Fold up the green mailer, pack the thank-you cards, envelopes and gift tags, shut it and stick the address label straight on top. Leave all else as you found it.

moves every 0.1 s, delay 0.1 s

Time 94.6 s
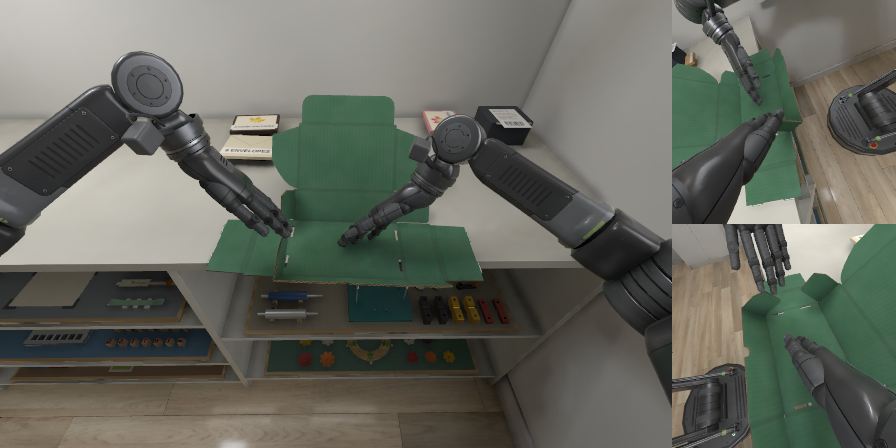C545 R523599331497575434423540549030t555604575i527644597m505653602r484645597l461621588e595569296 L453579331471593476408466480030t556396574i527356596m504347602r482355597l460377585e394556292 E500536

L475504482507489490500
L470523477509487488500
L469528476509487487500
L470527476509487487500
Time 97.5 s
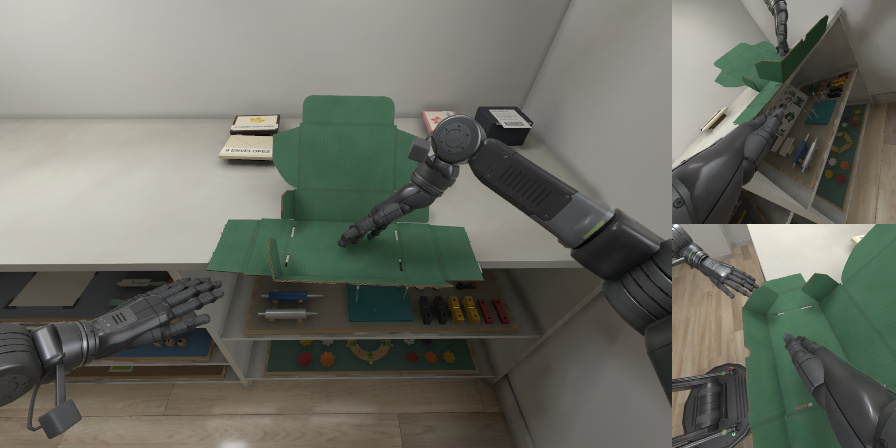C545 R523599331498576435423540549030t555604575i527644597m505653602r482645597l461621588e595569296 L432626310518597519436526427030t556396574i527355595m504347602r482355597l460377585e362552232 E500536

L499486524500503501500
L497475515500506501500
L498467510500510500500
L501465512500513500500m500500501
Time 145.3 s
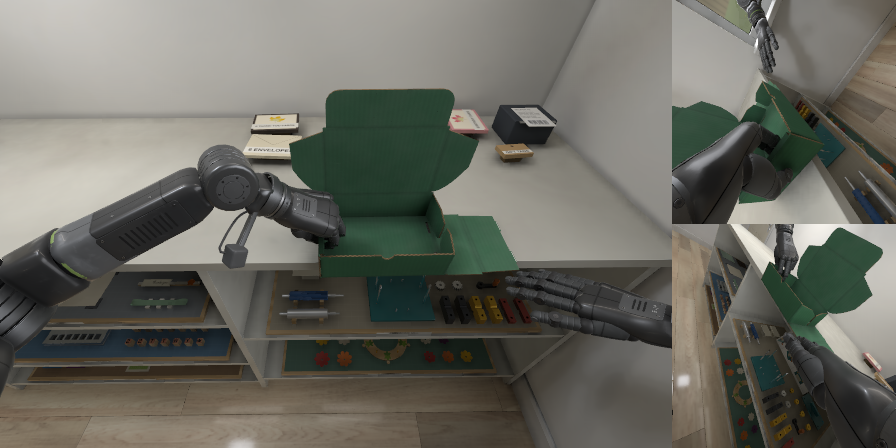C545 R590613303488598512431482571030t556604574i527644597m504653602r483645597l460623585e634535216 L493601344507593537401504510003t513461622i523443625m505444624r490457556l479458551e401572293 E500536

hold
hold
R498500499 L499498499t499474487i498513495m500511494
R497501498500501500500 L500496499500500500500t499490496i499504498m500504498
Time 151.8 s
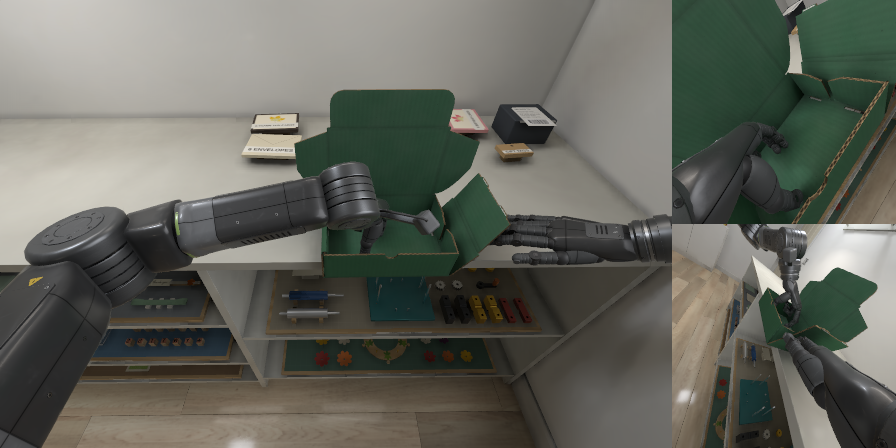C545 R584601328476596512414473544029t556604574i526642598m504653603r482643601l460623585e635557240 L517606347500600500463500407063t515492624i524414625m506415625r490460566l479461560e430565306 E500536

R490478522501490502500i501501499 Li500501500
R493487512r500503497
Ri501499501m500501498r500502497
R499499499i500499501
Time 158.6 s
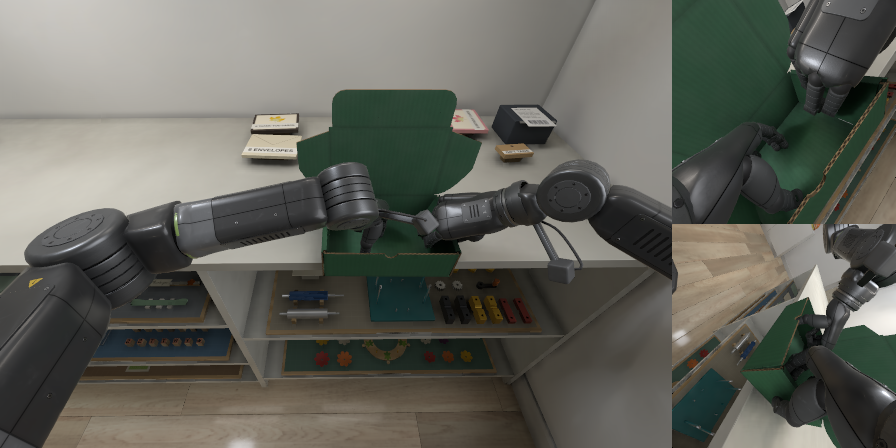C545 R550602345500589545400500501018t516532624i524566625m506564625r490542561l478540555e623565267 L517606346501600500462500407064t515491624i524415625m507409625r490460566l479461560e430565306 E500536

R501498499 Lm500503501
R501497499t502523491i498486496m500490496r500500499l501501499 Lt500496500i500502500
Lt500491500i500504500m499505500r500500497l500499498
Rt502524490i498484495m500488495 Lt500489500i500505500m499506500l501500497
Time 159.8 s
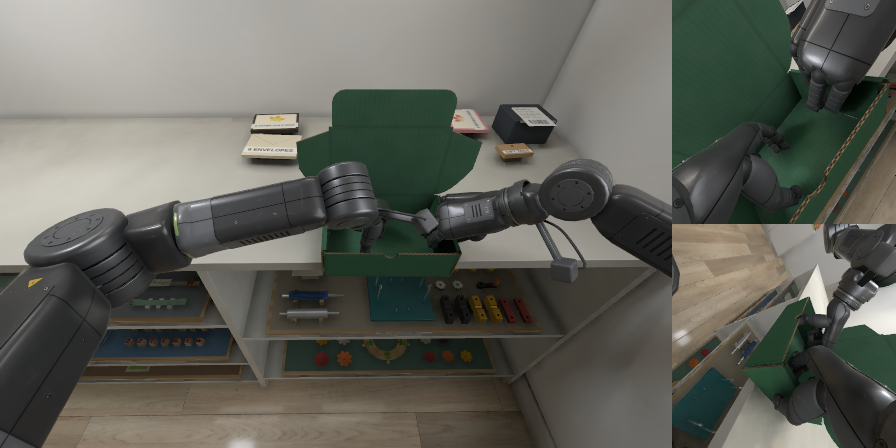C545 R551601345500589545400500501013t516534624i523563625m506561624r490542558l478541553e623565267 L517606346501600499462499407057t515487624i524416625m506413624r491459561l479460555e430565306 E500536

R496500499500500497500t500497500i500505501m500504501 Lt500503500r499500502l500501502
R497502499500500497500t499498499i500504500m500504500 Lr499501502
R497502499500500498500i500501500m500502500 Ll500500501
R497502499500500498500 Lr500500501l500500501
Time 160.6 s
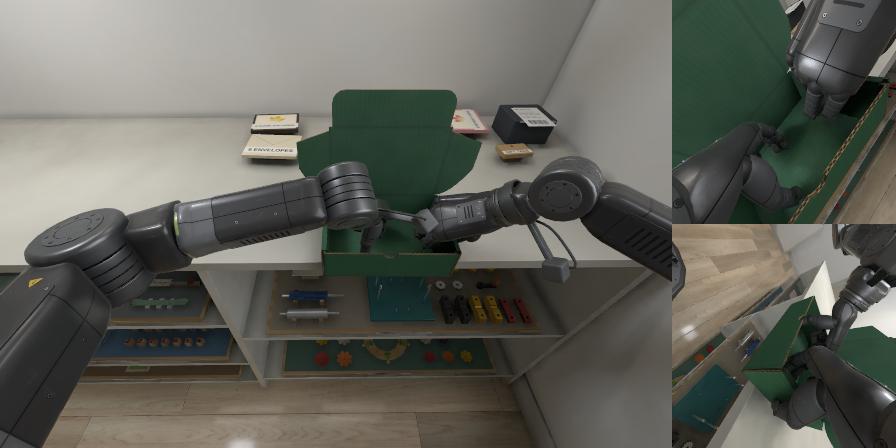C545 R549602345505589545400505501023t515528623i523568626m506566625r490542559l478541554e622565269 L517606346500600499462499407058t515488625i524416625m506413625r490460564l478461558e430565306 E500536

Rt501502500
Rt501503500
hold
Rt501504500
Rt500499501i501496500m501498501r500498507l501498506
Rt500498500i501494499m501496500
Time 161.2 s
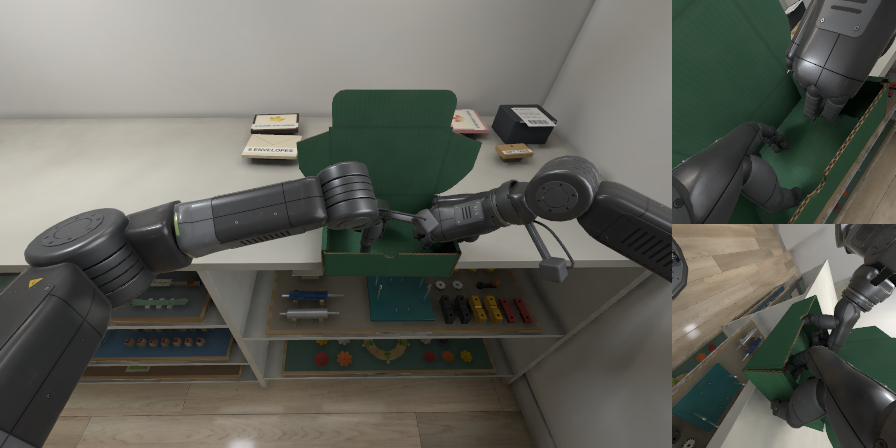C545 R549602345507589545400507501023t515528624i523567626m506566625r490541561l478540555e622565270 L517606346500600499462499407060t515489624i524416625m506413625r490460565l479461559e430565306 E500536

Ri500494500m500495500
Ri500495500m500495500
Ri500496500m500495500
Ri500494500m500495500
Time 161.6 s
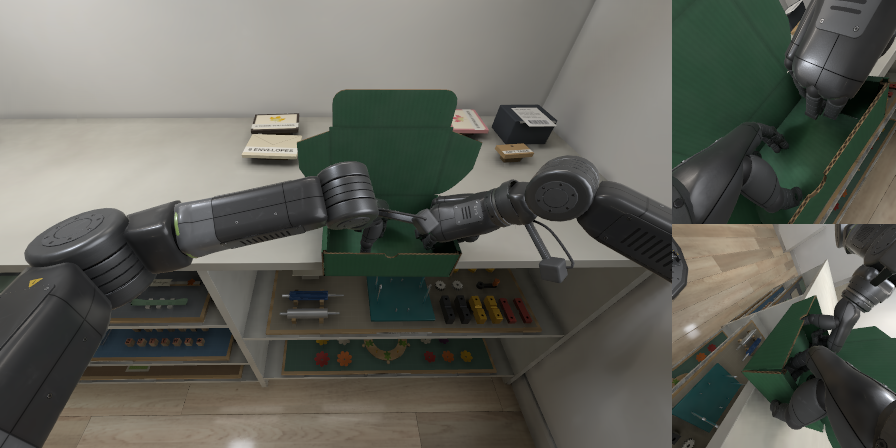C545 R549602345507589545400507501019t515526624i524560626m506560625r490540565l479539559e622565270 L517606346501600499462499407060t515489624i524416625m506413625r490460565l479461559e430565306 E500536

Ri500495500m500495500
Ri500499500m500495500
Rm500497500
Rt501517496i498490497m499493496r500500499l500500499
Rt503532489i496482493m499486492r500500497l500500497
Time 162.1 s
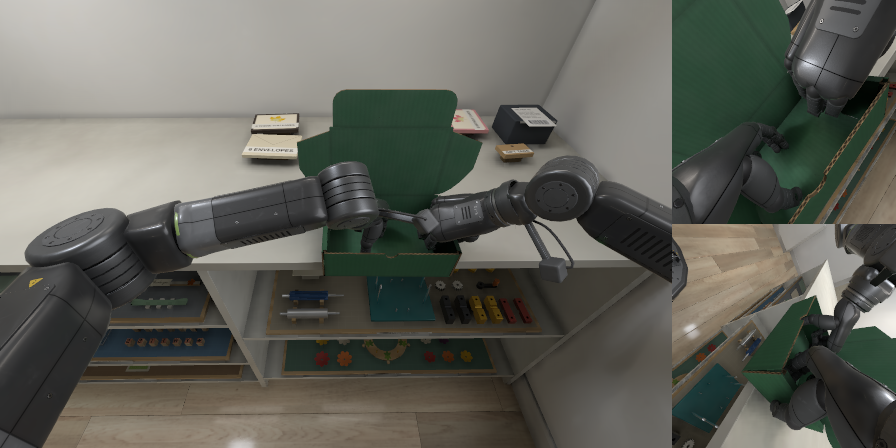C545 R549602345506589545400507501015t515526624i524558626m506555626r490540566l479539559e622565270 L517606346501600499462499407060t515489624i524416625m506413625r490460565l479461559e430565306 E500536

Rt504540482i495478490m498481488l501500497
Rr500500497l501501497
R500499499t505540480i496481491m497483490r500500497l501501497
R500499499i495487494m498488494r500500497
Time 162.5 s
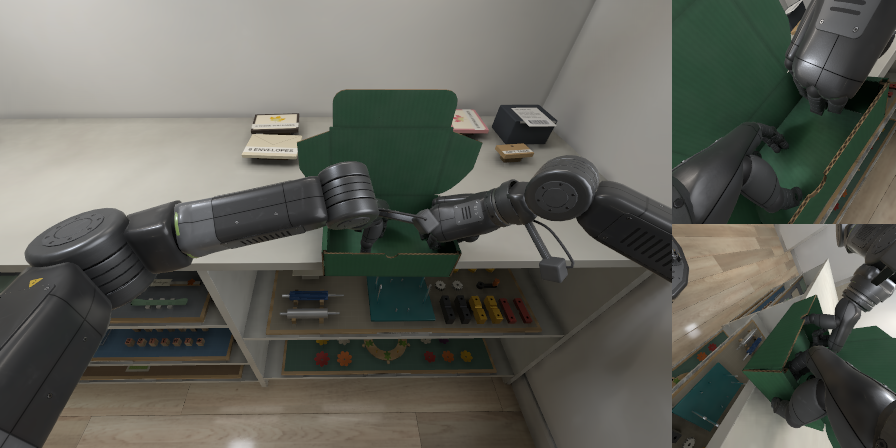C545 R550603345507589545400508501003t516531624i524549623m507549622r490542563l479540556e622564270 L517606346501600499462499407060t515489624i524416625m506413625r490460565l479461559e430565306 E500536

Rr500501497l500500498
R500499499i495486493m498487493l500500498
Rm498487492r500501497l500501498
R501500499
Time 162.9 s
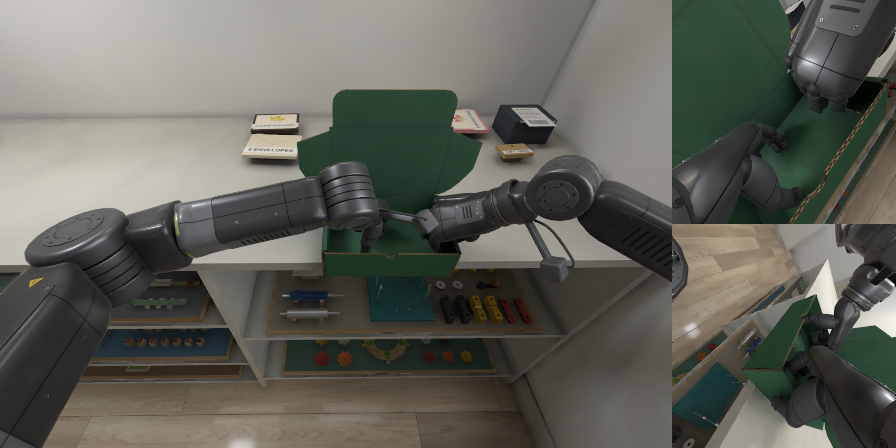C545 R550602345507589546400507501003t516531623i527550624m507549623r490542560l479540554e622564270 L517606346500600499462499407060t515489624i524416625m506413625r490460565l479461559e430565306 E500536

hold
R501500499i493485492r500500498l500501499
hold
R501500499
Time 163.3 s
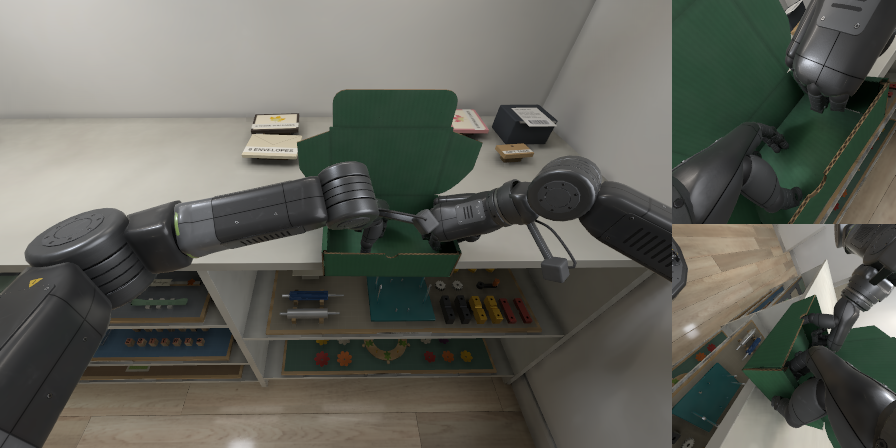C545 R550602345506589545400507501003t516532623i523551624m507550624r490543557l478541552e622565269 L517606346501600499462499407060t515489624i524416625m506413625r490460565l479461559e430565306 E500536

R501499500t505537481i498482491r500500499
hold
hold
R501499499500500503500
R502498499500500507500
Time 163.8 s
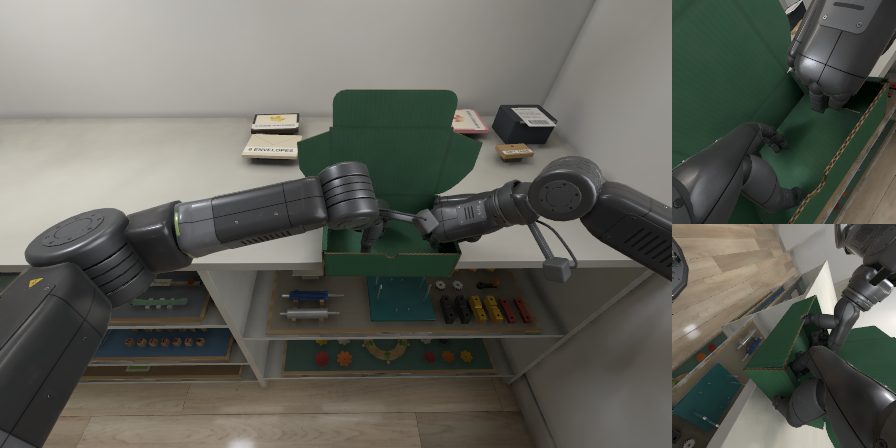C545 R550602345506589545400507501003t515533623i522551625m507551624r490543556l478542551e623565269 L517606346501600499462499407060t515489624i524416625m506413625r490460565l479461559e430565306 E500536

R503497499500500510500
R503497500500500511500
R503497500500500511500
R503496500500501511500t504535482m497483490
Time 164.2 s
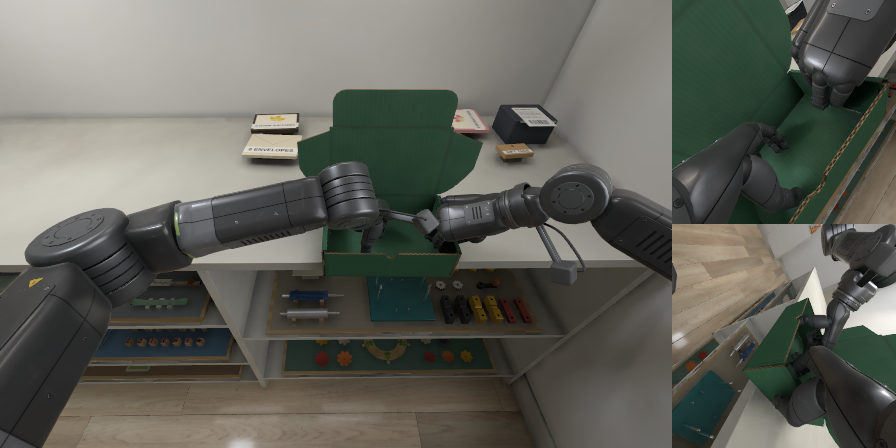C545 R551602345496589545400495500003t515534623i522552625m507552624r490543556l478542551e624566266 L517606346501600499462499407060t515489624i524416625m506413625r490460565l479461559e430565306 E500536

R503496500501501510500
R503496500500501510500
R503497501496499508500
R503498502490498507500
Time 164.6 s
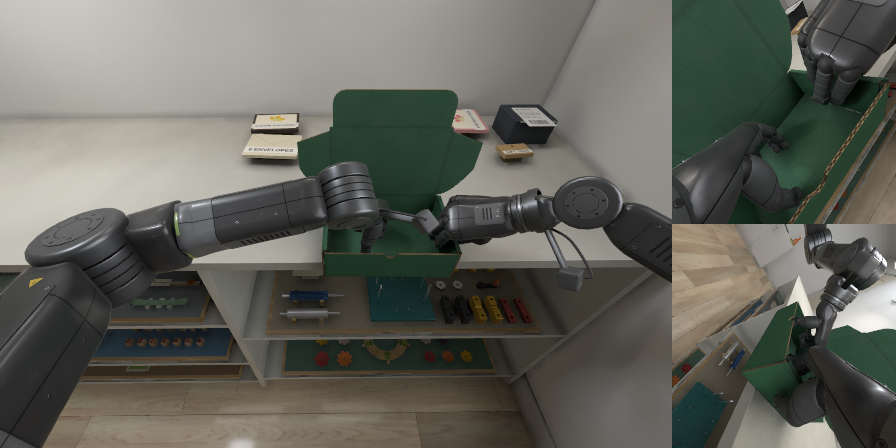C545 R551602345484588545402482500003t515534623i522552625m507553625r490543557l478542551e626568262 L517606346501600499462499407060t515489624i524416625m506413625r490460565l479461559e430565306 E500536

R502500503487497506500
R502502503486497505500
R503504503485497505500
R503506504485497504500
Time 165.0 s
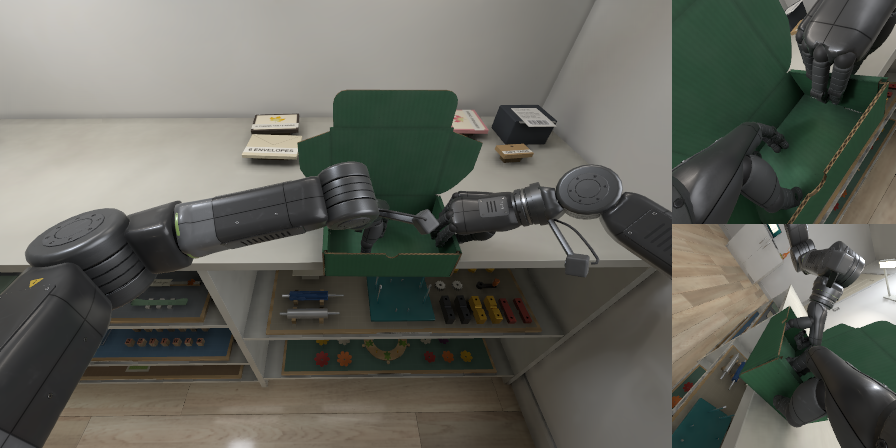C545 R551602345476591533403475499003t514534623i522552625m507553625r490544556l478542551e623570266 L517606347501600499462499407060t516489624i524416625m506413625r490460565l479461559e430565306 E500536

R502506503489499503500m497481488
R502507502
Re499499502
hold
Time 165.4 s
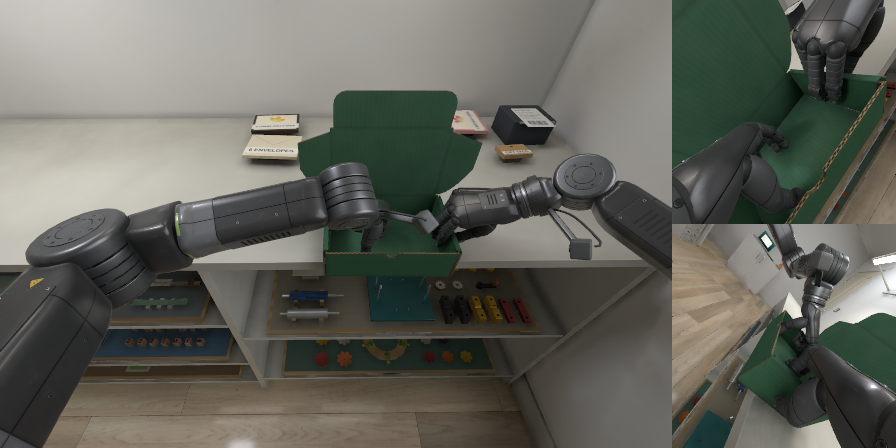C545 R551602346471593523404471499003t514534623i522552625m507552625r490544556l478542551e621571270 L517606347501600499462500407061t515490624i524415625m506412625r490460565l479461559e430566307 E500536

hold
hold
R500506501499501495500 L498497499
R499504500503501491500 L497486498
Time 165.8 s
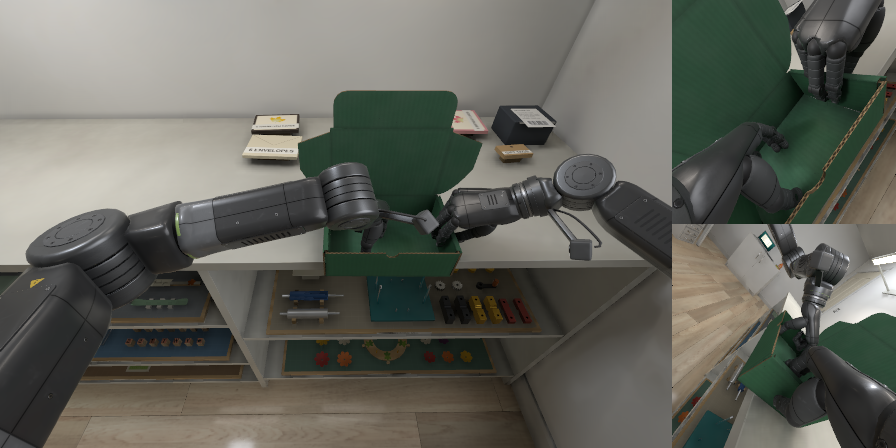C545 R551602346473593524404472499003t514534623i522552625m507553626r490544556l478542551e621570270 L517606346500600499462499407062t515490624i524415625m507411625r490460565l479461559e430565307 E500536

R498502498505501487500 L494470497
R497501497507501487500 L492456495t500501500i500499500m500501500r500500501l500500501
R495499496508501486500 L490450493e494472502
R495497497508501487500 L487451491r500500501
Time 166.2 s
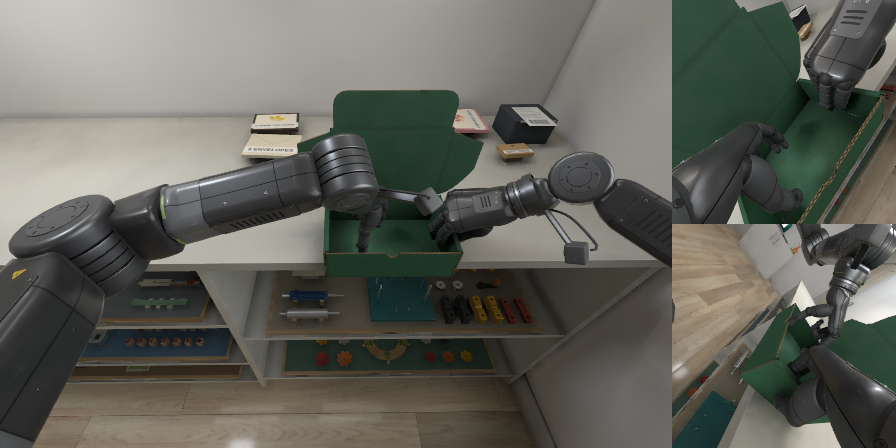C545 R551602345487594532401486499003t514534623i522552625m507552625r490543556l478542551e622567268 L515595344500600498462498407062t515491624i524415625m506414625r490460565l479461559e429561306 E500536

R496496502505501492500t505532484i497484492m498483489 L474464491499498501500
R498497509503500496500t504525490i499488495m498487492r500501499l500500499 L460477491498495501500
R499499516t503525490i498490496m499488493 L451486492497493501500
R499499521t503530487m499487492 L450487492497494501500
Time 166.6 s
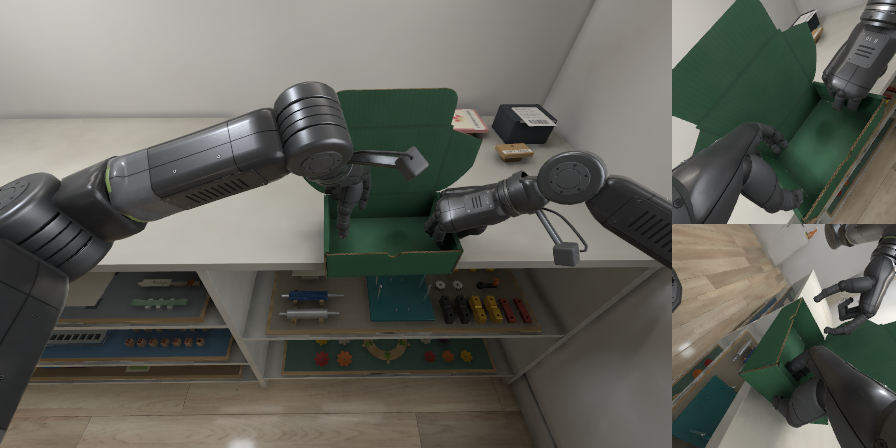C545 R551601348496593537400497499004t516532624i525550624m508551624r490544555l478542550e621565271 L501582341499600496467496406062t515491624i524414625m506414625r490460566l479461559e418553304 E500536

R499499526t502527489i496493497m497488493 L451487492497494501500e463493486
R499499528 L450487491498494501500
R499499530t504530486i497491495m497485491e482499521 L450488492499492500500
R499498529t505534484i497488494m496483489e481497522 L449489493500492500500
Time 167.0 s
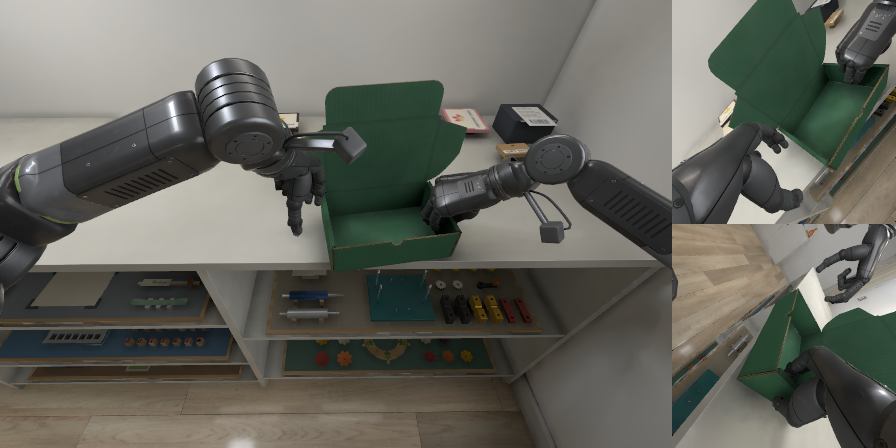C545 R551601357496593537400496498004t514532623i523550624m509552625r490544555l478542550e617566276 L485577339498600493474493404062t515491624i524414625m506414625r490460566l479461559e408551300 E500536

R499498528500499500500t506537481i497487493m496481488e480498521 L449490493500492500500
R499499527t507537481m498483489e480500520 L448491493500492500500
R499499523501498500500t505531486i496491496m499487492e481499518 L449491493500491500500
R500499518t504527489i496496499m499489494 L452491494501492500500
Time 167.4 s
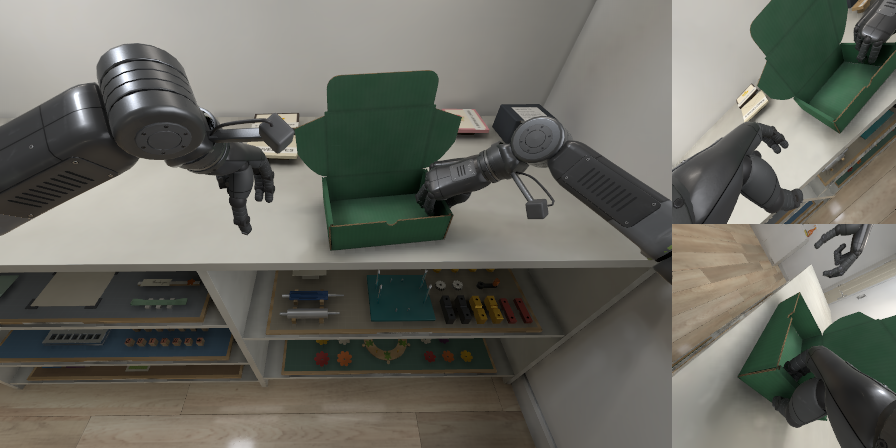C545 R551601368495593537400496497003t515532623i526549624m507551624r490544555l478542550e610565284 L466574336500600494485494401062t515491624i524414625m506414625r490460566l479461559e393550291 E500536

R500499510t505529488i496494498m498487493 L469493495501495500500
Rt506531485i497488494m497484490 L487497497
Rt506535483i496486493m495481488 L499499499
Rt506536481m496480487 L501500500499500501500
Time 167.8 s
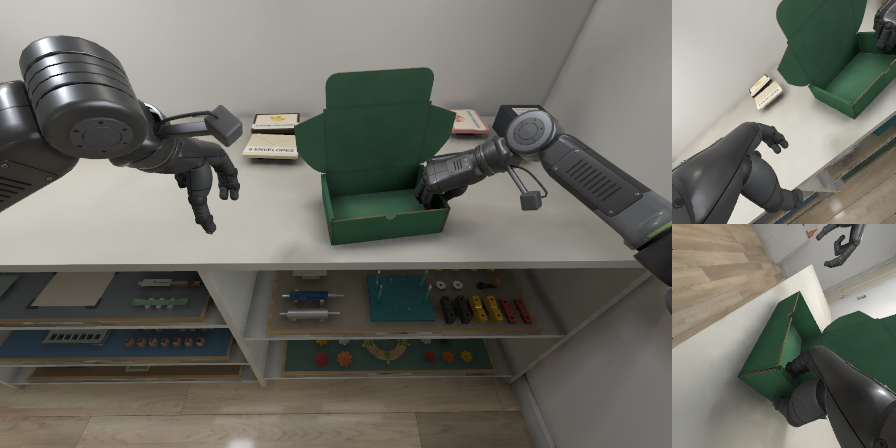C545 R551601372495593538400496496003t515533623i524551625m508552625r490544555l478542550e606565288 L456572335501600495491495401062t515491624i524414625m506414625r490460566l479461559e385550284 E500536

Rt506533484i496488494m497483490
Rt507536481i497484492m498482489
Rt506533484i498484493m499484491
Rt503525489i499486494m499488493
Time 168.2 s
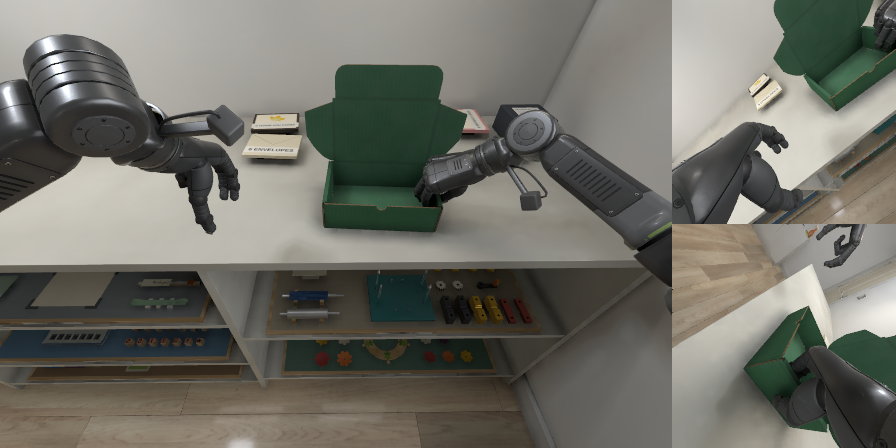C545 R551601372495593538400496496003t516534623i521553625m506551624r490544555l478542550e606565287 L456572335500600494491494401062t515491624i524414625m506414625r490460566l479461559e385550284 E500536

R501498498t503524490m499489494 L501499499
hold
R501499499500499500500t502527489i497487494
R500499499t501526489i497488495m503492496
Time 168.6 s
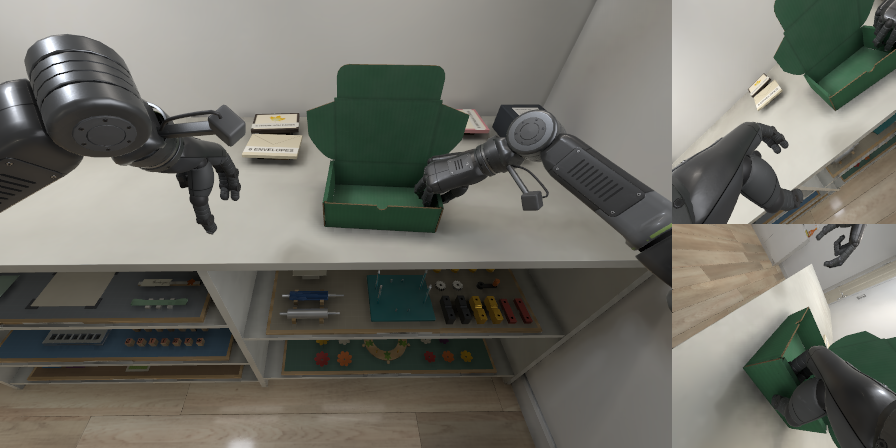C545 R551601372495593538400496496003t517533623i524552625m502550624r490544555l478542550e606565287 L456572335500600494491494401062t515491624i524414625m506414625r490460566l479461559e385550284 E500536

Rm503493497
Rm502492496
Rt500513496i498493498m500496498
R499497498t499500500i499500500m499499500
R498496498t499499500i499501500m498500500
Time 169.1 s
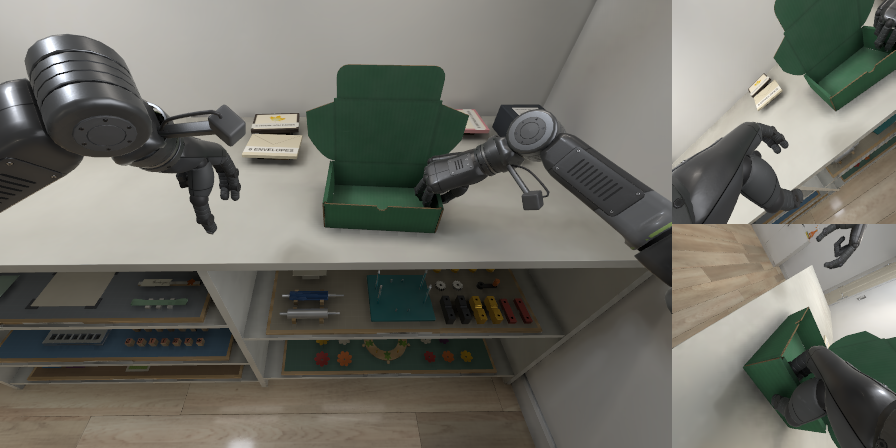C545 R551601372495593537400496495004t517533623i524553626m505551625r490544555l478542550e606565287 L456572335500600494491494401062t515491624i524414625m506414625r490460566l479461559e385550284 E500536

R497494498t500499499i500502499m499501499
R497486499t500499499i500502499m499502499
R497474499t500498500i500503500m499503500
R498465498499501500500t499492500i500512500m500512500r500498504l501498502
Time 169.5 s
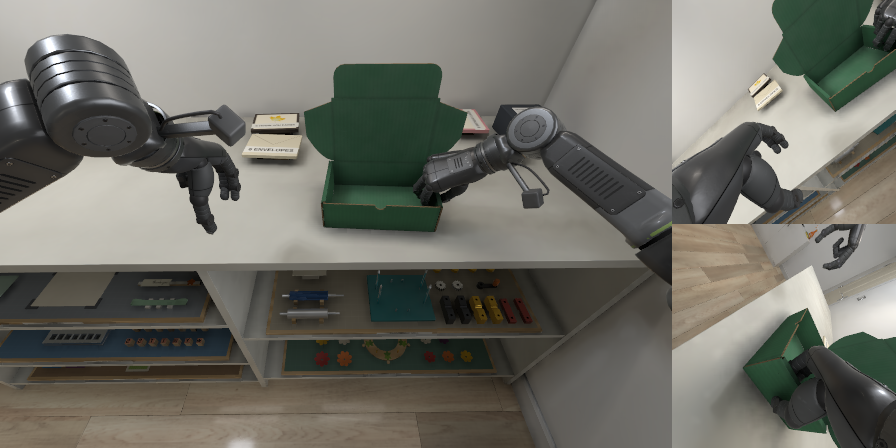C545 R550598372495593537400496495009t517530623i524555625m503553625r490544555l478542550e606563288 L456572335500600494491494401062t515491624i524414625m506414625r490460566l479461559e385550284 E500536

R501466497497503500500t499494501m501512500r500499503l501498505
R507472495495507501500t499497501r500499505l500499504
R515479494492512501500t499502501m503504501r500499503l500499506
R520485492489516501500r500497504
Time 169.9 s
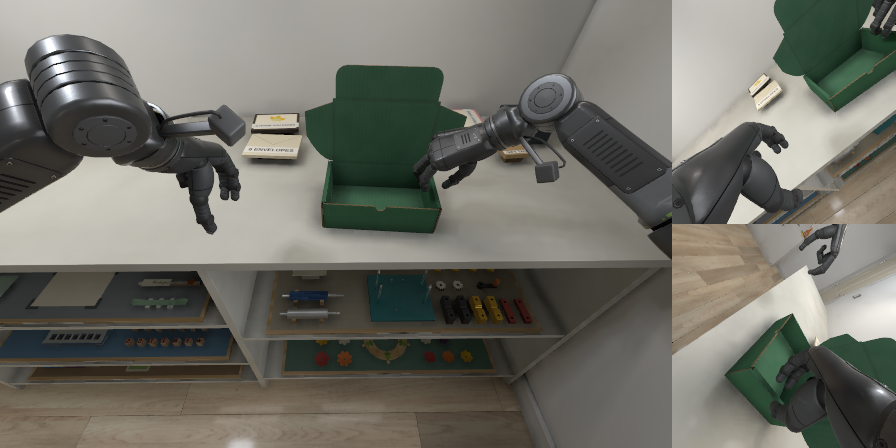C545 R551587371496594535400496499026t516524624i524566625m503565625r490542559l478540554e606559289 L456572335500600494491494401062t515491624i524414625m506414625r490460566l479461559e386550284 E500536

R522487492488518502500r500498504l501500504
R522488491487518502500r500499504l501500502e509488493
R522488491487518502500r500500502
R522487491488518502500r500500502
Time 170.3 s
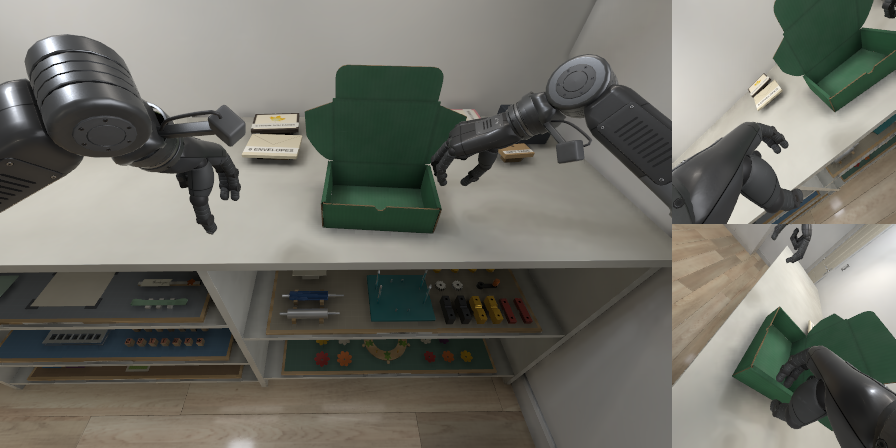C545 R559582367500598520403495522025t515526624i524567625m506566626r490540564l479539559e610555286 L456572335500600494491494401062t515491624i524414625m506414625r490460566l479461559e385550284 E500536

R522488491488518501500
R522489490489518501500
R521490487491519501500
R520492483495520501500
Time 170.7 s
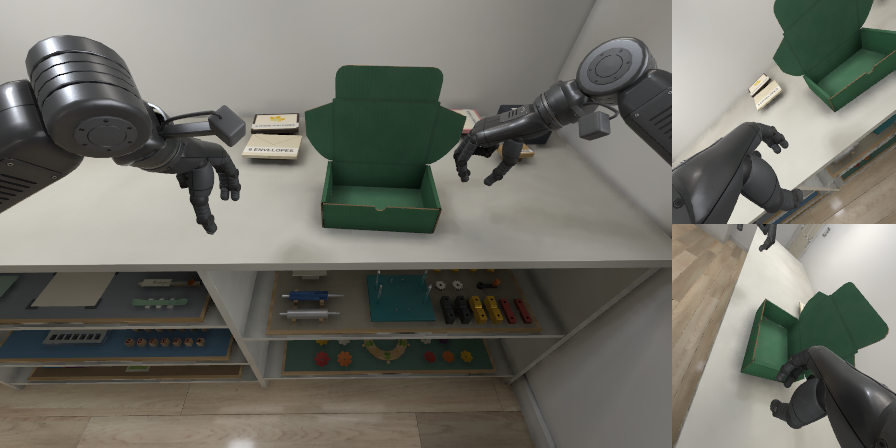C545 R567578364501600504411499545025t515527624i524567625m506566626r490540566l479539560e613552283 L456572335500600494491494401062t515491624i524414625m506414625r490460566l479461559e385550284 E500536

R519493480498521500500 L500499499
R518494478499521499500
R518495478499521499500
R518495478499521499500
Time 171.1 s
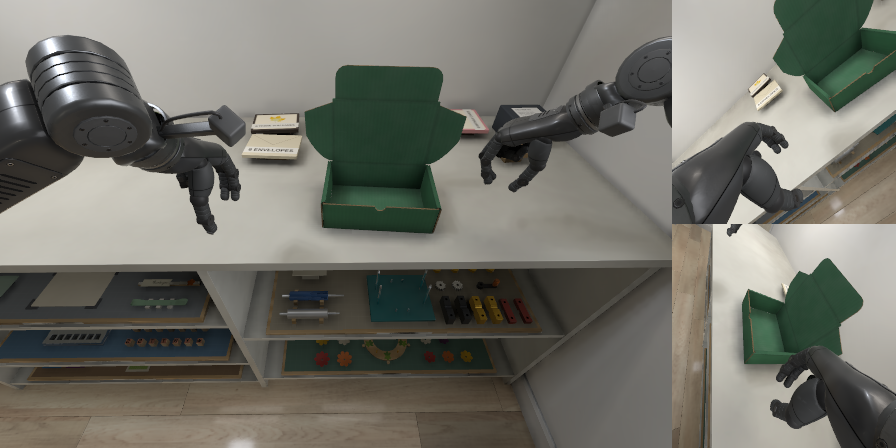C545 R576576356501600499429501570025t515527624i524567625m506566626r490540566l479539560e622551271 L456572336500600494491494401062t515491624i524414625m506414625r490460566l479461559e385550284 E500536

R519495478499522500500e517494473
R518495478499522500500e515493474
R518495478498522499500
R518495477498522499500
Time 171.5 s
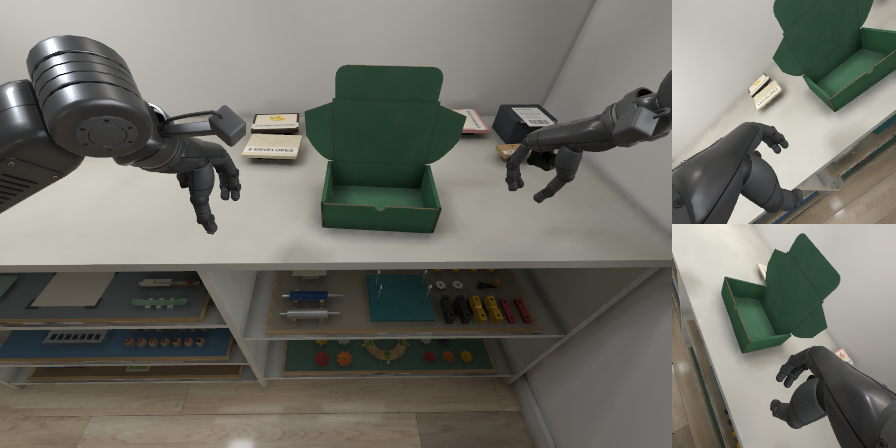C545 R583574347501600498452502588025t515527624i524567625m506566626r490540566l479539560e629548260 L456572336500600494491494401062t515491624i524414625m506414625r490460566l479461559e385550284 E500536

R518495478499521499500
R518495478499521499500
R518494478499522499500
R514495482499518500500
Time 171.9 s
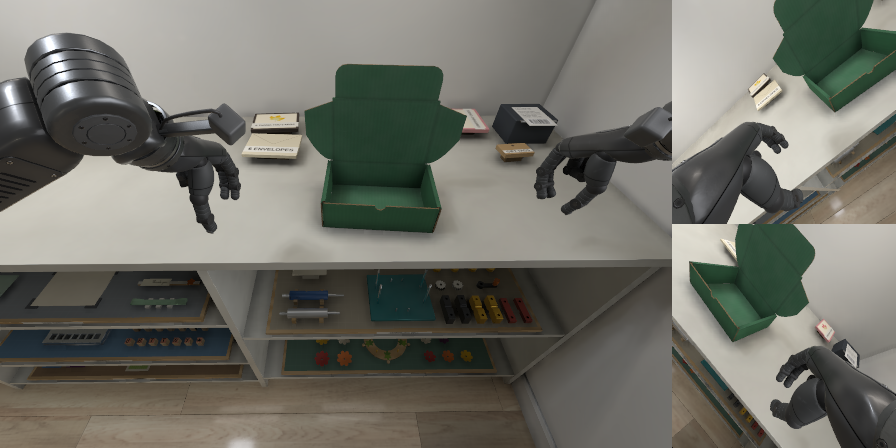C545 R589573340501600496475504597025t515527624i524567625m506566626r490540566l479539560e632548254 L456572336500600494491494401062t515491624i524414625m506414625r490460566l479461559e385550284 E500536

R507497490
hold
hold
R499499499
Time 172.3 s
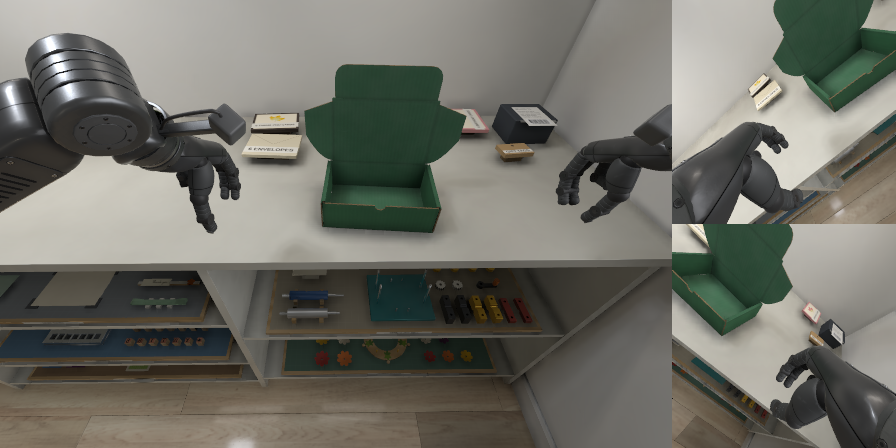C545 R593572336500600495491505599025t515527624i524567625m506566626r490540566l479539560e633548249 L456572336500600494491494401062t515491624i524414625m506414625r490460566l479461559e385550285 E500536

hold
L491499499
L477499501
L463499502500501500500
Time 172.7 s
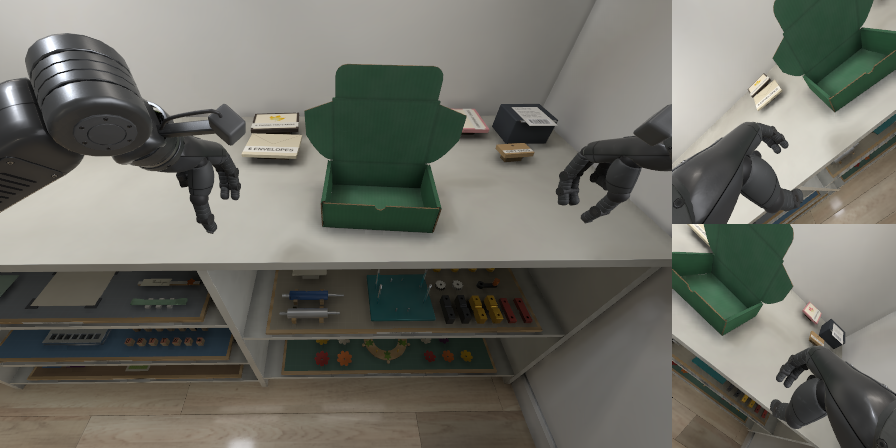C545 R593572335500600495491505599025t515527624i524567625m506566626r490540566l479539560e633548249 L455572336500600494491494401062t515491624i524414625m506414625r490460566l479461559e385550284 E500536

L458499502
L458499502501502500500
L459499502
L467499502500501500500e485497477
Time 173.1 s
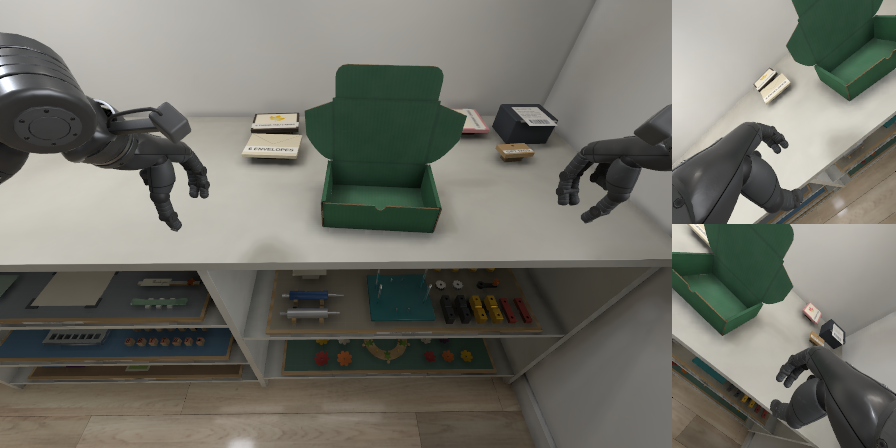C545 R593572336500600495491505599025t515527624i524567625m506566626r490540566l479539560e633548249 L441572337500600494490494401062t515491624i524414625m506414625r490460566l479461559e377551275 E500536

L481499501e492497487
hold
hold
hold
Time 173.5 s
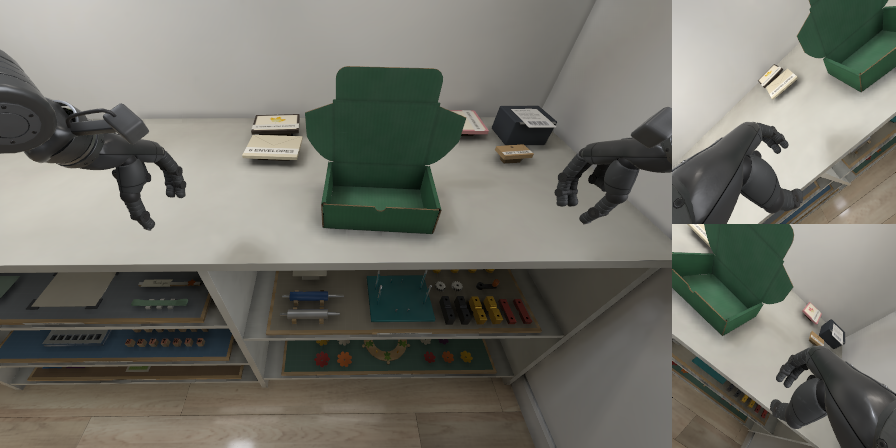C545 R593572336500600495491505599025t515527624i524567625m506566626r490540566l479539560e633548250 L432573338500600494489494401062t515491624i524414625m506414625r490460566l479461559e373551269 E500536

hold
B506500498
R500498499 B517500494
B531500490
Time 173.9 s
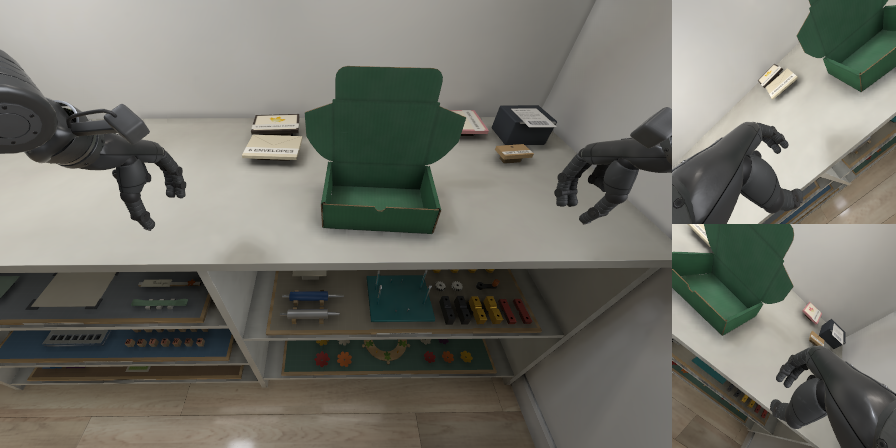C545 R593572336500600495491505599025t515527624i524567625m506566626r490540566l479539560e633548250 L432573338500600494489494401062t515491624i524414625m506414625r490460566l479461559e373551270 E500536

B543499486
B552499484
B557498481
B561498480
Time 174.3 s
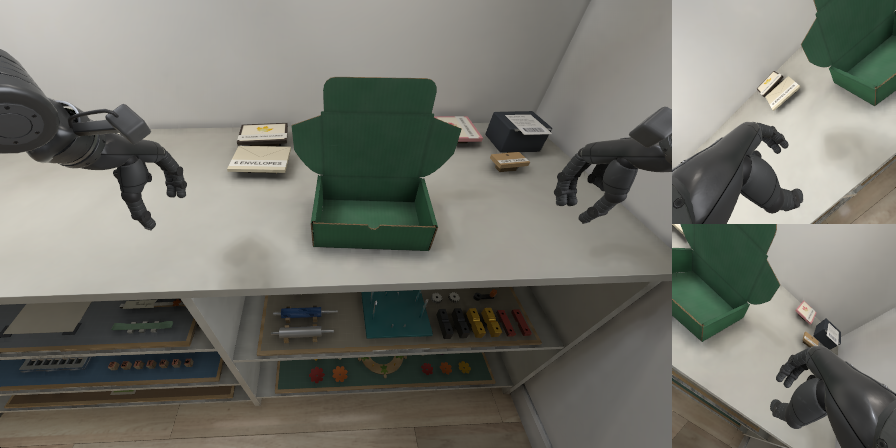C545 R593572337500600495491505599025t515527624i524567625m506566626r490540566l479539560e633548251 L432573339500600494489494401062t515491624i524414625m506414625r490460566l479461559e374551270 E500536

B562498479
B559499481
B554499482
L500498497 B546499485
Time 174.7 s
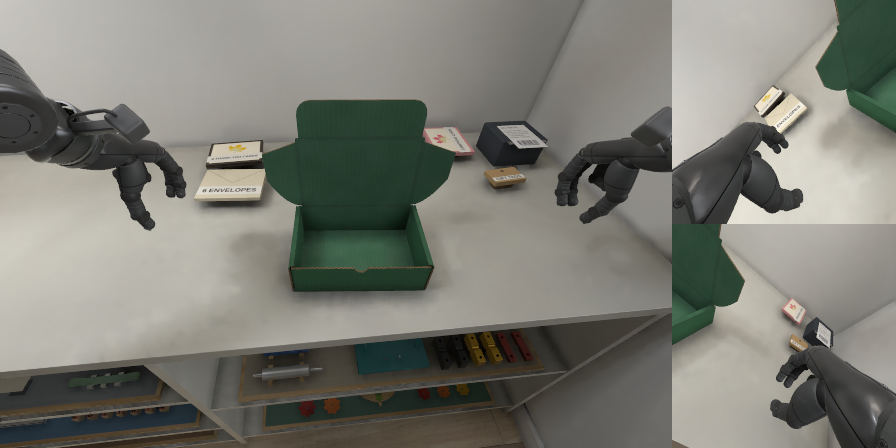C545 R593573336500600495491505599025t515527624i524567625m506566626r490540566l479539560e633548249 L432573338499600494489494401062t515491624i524414625m506414625r490460566l479461559e373551269 E500536

B535499488
B523499493
B511500497
hold
